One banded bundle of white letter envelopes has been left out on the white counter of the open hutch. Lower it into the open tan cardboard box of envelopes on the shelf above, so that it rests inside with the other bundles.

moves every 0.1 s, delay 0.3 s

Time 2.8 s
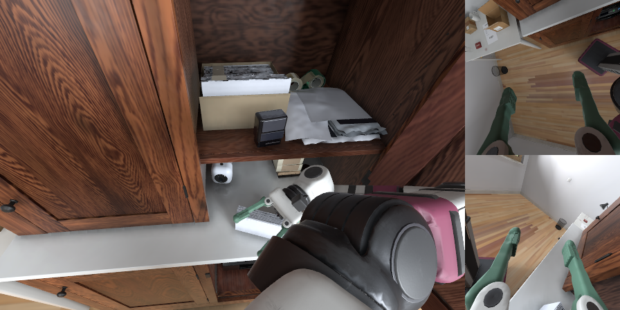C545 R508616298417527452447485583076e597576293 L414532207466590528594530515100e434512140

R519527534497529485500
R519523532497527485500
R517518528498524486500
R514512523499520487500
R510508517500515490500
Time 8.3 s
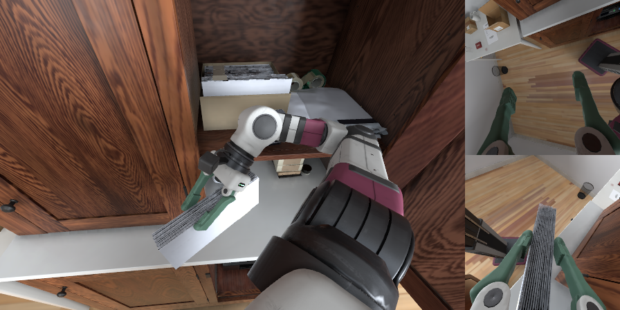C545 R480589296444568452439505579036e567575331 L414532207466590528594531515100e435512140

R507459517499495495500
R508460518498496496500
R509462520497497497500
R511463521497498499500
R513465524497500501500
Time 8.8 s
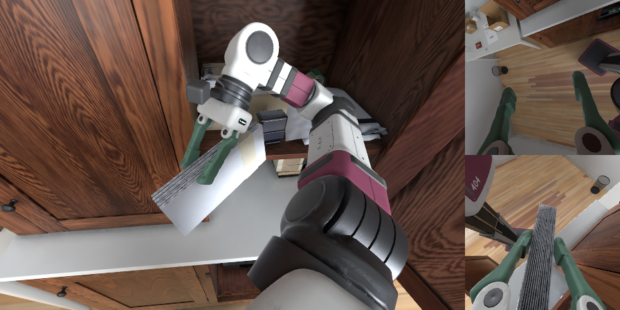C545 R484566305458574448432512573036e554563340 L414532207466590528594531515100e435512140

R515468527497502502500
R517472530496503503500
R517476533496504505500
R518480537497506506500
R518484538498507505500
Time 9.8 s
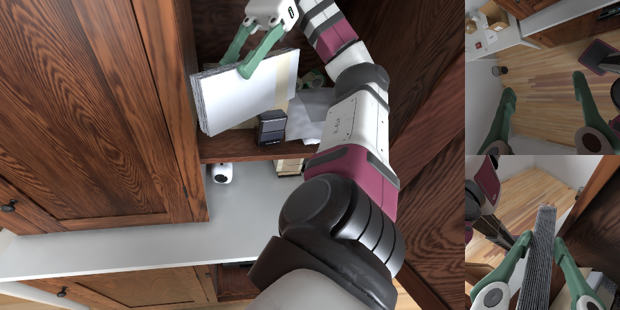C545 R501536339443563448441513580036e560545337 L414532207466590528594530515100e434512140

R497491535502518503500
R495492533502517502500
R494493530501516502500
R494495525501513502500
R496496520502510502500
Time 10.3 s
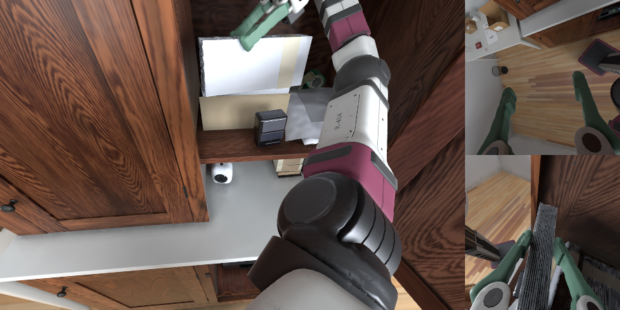C545 R502530358425560470468508595036e558542338 L414532207466590528594530515100e434512140

R497498514501507501500
R499499508501504500500
R499499504501502500500
R499500501500501500500
hold
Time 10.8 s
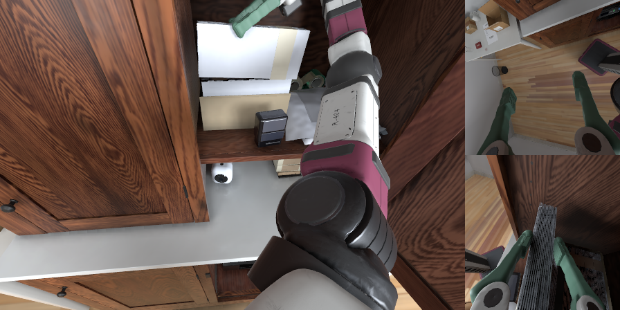C545 R500527369419558486487505599036e555540339 L414532207466590528594530515100e435512140

hold
hold
hold
R501499499
hold
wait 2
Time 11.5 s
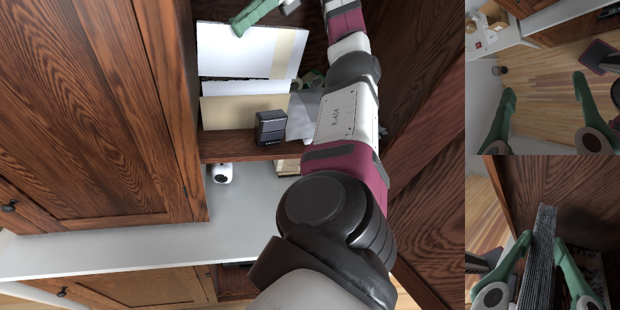C545 R500527370419558487488505599036e555540339 L414532207466590528594530515100e435512140

R499500501502500499500
R499501504504501499500
R498501510506502499500
R498501515509503498500
R496502520512504497500
R496503524513504496500
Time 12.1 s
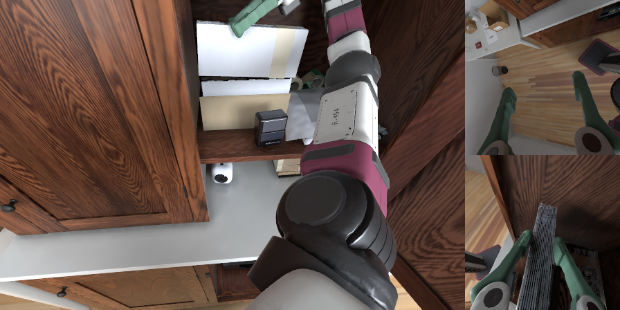C545 R500527371420559490489501599036e554540339 L414532207466590528594530515100e435512140

R496503527508503497500
R496505527
R496509523499502499500
R496513518496502499500
R498517510495501499500
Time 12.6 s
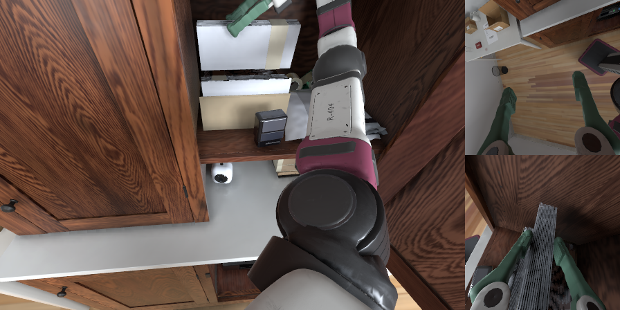C545 R498529384422563505493484599036e548538341 L414532207466590528594531515100e434512140

R500519502494500499500
R501518497495500499500
R501516494496500499500
R501515496495500500500
R500515500495500500500
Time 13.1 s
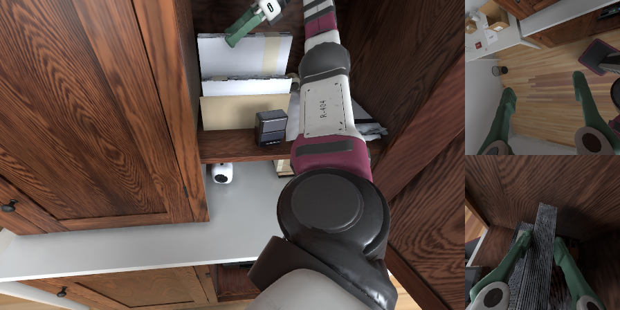C545 R497538391423564500494493600036e542537343 L414532207466590528594530515100e435512140

R500515502496500499500
R499513502496500499500
R499513503495500499500
R500513503496500499500
R500512503496501500500
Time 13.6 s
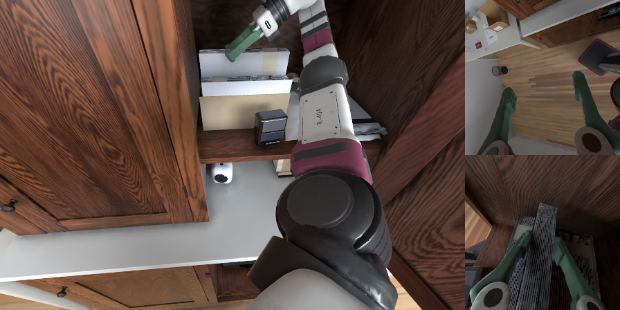C545 R497547390424565495494501600036e544543343 L414532207466590528594530515100e435512140

R501512503496501499500
R500508502497500499500
R500505500
hold
hold
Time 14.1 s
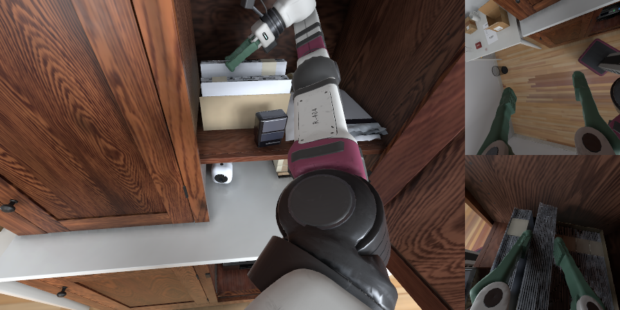C545 R497554392424564490494509599036e540544344 L414532207466590528594530515100e435512140

hold
hold
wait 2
R500498500
hold
hold
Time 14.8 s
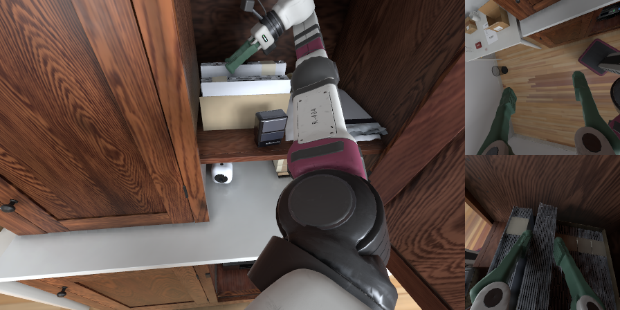C545 R496555393424565489494510599036e540544344 L414532207466590528594530515100e435512140

hold
R501501499498501501500
R501503500497501501500
R501505500498500501500
R500506500
R500507499501500500500
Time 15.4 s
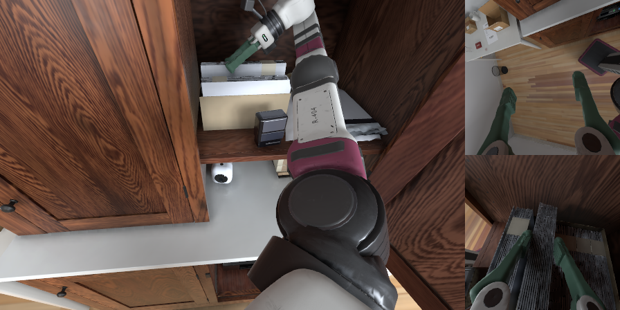C545 R497555393424564489495511599036e540543344 L414532207466590528594530515100e435512140

R500508498
R501507498501500500500
R501509498501500500500
R500510500
R500511502
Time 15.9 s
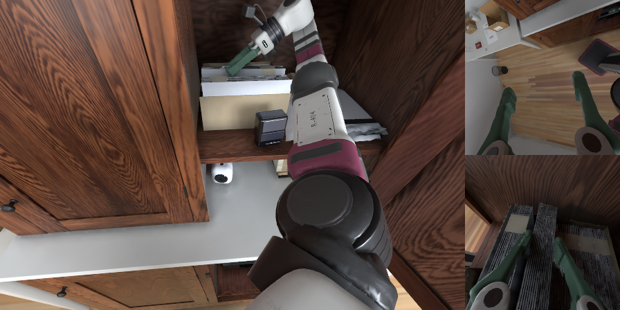C545 R497558393423563489495511599036e541546344 L414532207466590528594530515100e435512140

hold
hold
R500504503499500499500
R500498503499500501500
R501496502499500503500
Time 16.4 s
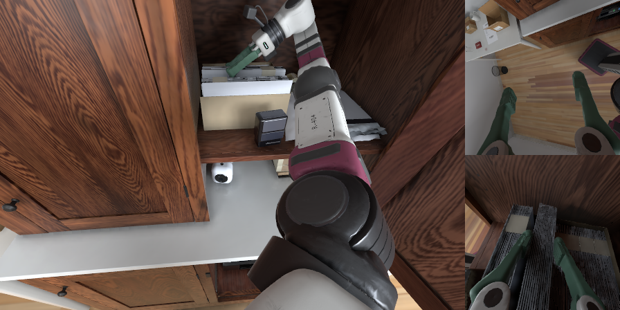C545 R497558393422562490495509599036e542548345 L414532207466590528594530515100e435512141

R503496501499501504500
hold
hold
hold
hold
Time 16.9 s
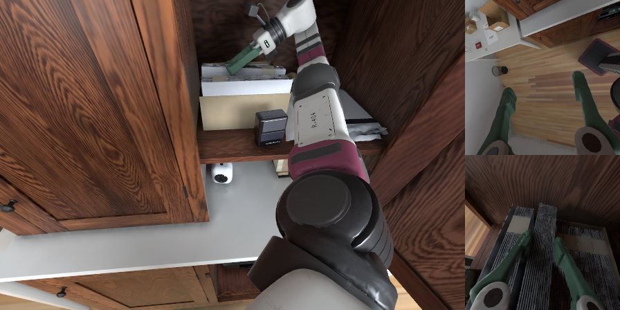C545 R497557393420559489495511599036e542547344 L414532207466590527594530515100e435512140

hold
R500499500
hold
R500499499501500500510
hold
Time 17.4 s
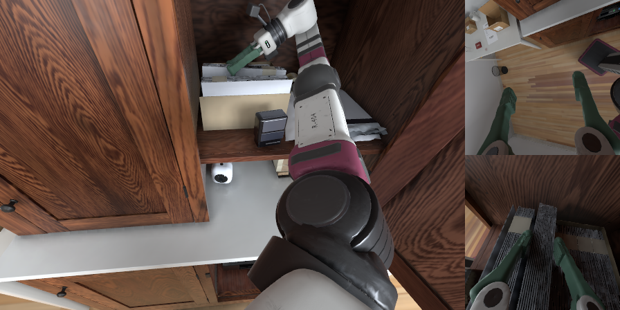C545 R497557393419558489495511599036e542547344 L414532207466590528594530515100e435512140

R500500499500500500500
R500500499
hold
hold
R500498499500500500507
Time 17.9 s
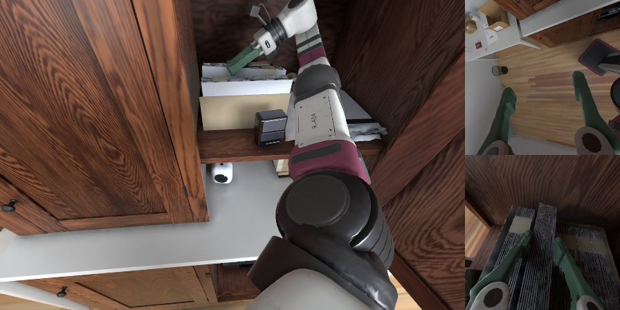C545 R497557393419558490495511599038e542547344 L414532207466590528594530515100e435512140

R500494497
R501487492500500500514
R503479486
R505474481500500500526
R506473476
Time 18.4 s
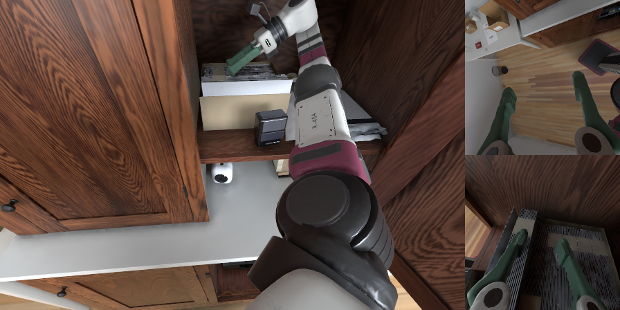C545 R497555393419558489495511599053e542547344 L414532207466590528594530515100e435512140

R506475473500499501526
R506480473
R505487478499499500514
R503492486
R501496493
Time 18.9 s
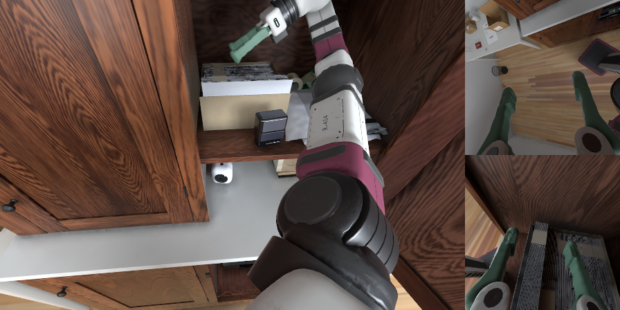C545 R500542382419558490495510599086e552546341 L414532207466590528594530515100e435512140

R500499498500500501500
hold
hold
hold
hold
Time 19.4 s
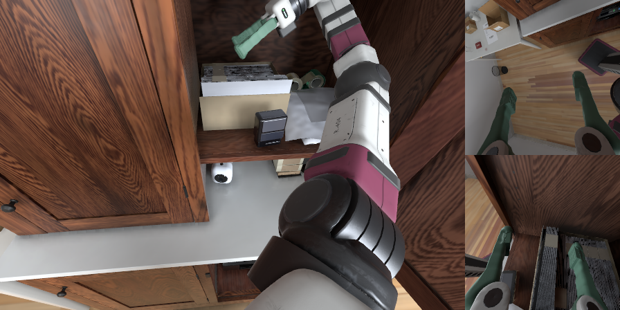C545 R501538375419558489495511599100e560544337 L414532207466590528594530515100e435512140

hold
hold
hold
hold
hold
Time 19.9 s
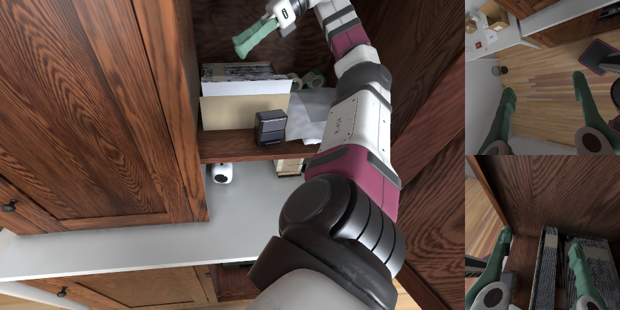C545 R501538375419558489495511599100e560544337 L414532207466590528594530515100e435512140

R500500500
hold
hold
hold
hold
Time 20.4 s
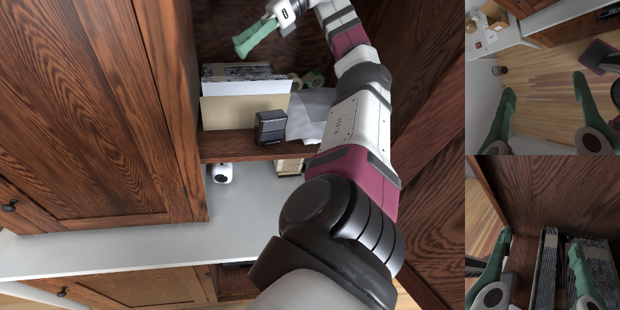C545 R501538375419558489495511599100e560544337 L414532207466590528594530515100e435512140

done
